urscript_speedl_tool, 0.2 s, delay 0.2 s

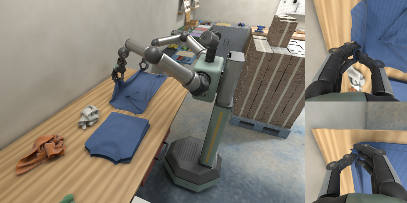R -84 726 1693, -39 91 16, 85 42 -31, 1, tips 0 -7 142, 23 5 144, 0 11 147, -23 5 145. L -254 623 1227, -28 95 11, 86 30 -40, 0, tips 0 5 143, 23 -1 145, 0 -12 148, -23 -1 144. Base. Camera 1635, 2 55 83, 100 -3 0

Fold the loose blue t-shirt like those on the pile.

speedl(in_tool([0.003, -0.019, 0.011, 0.00, 0.00, 0.00]), a=5) # right
rq_move(255) # right
set_thumb([0.000, 0.000, 0.000]) # right
set_index([0.000, 0.000, 0.000]) # right
set_middle([0.000, 0.000, 0.000]) # right
set_ring([0.000, 0.000, 0.000]) # right
speedl(in_tool([-0.001, -0.022, 0.004, 0.00, 0.00, 0.00]), a=5) # left
rq_move(255) # left
set_thumb([0.000, 0.000, 0.000]) # left
set_index([0.000, 0.000, 0.000]) # left
set_middle([0.000, 0.000, 0.000]) # left
set_ring([0.000, 0.000, 0.000]) # left
set_base([-0.024, -0.004, 0.00])
